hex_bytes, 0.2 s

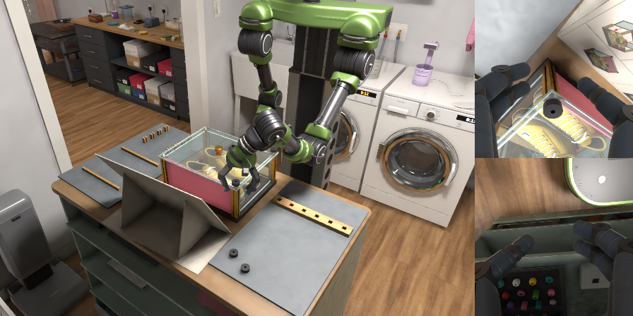R -34 1201 1540, 0 100 0, 81 0 -59, 42, tips 0 -30 145, 12 29 147, -12 29 147. L 3 706 897, -8 100 0, -100 -8 -5, 51, tips 0 35 145, 12 -33 146, -12 -34 147. Base. Camera 1748, 0 55 83, 100 0 0

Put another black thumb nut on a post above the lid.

800800800800800800AB0800800800800800800800800800A367A697784A81F647976800800800800800800800800800800800800
